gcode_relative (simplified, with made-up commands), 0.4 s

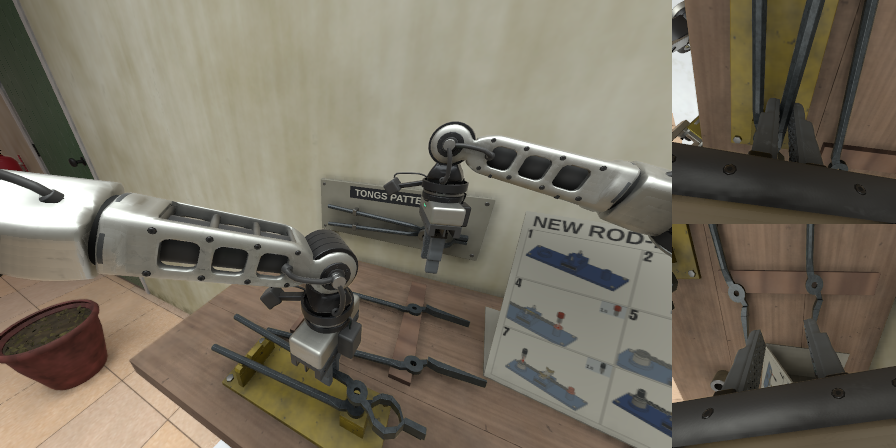R 400 -326 1014, -3 2 -100, 84 -54 -4, 40. L 341 -102 894, 0 0 -100, 64 -77 0, 11. Base. Camera 126 -33 1255, 85 -32 -42, -35 -94 0

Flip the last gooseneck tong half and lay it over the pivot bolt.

T1 G91 G1 X-1.8 Y-7.2 Z-1.8 A-1.0 B-1.2 C0.7 S39.6
T2 G91 G1 X0.0 Y0.0 Z0.0 A0.0 B0.0 C0.0 S0.3
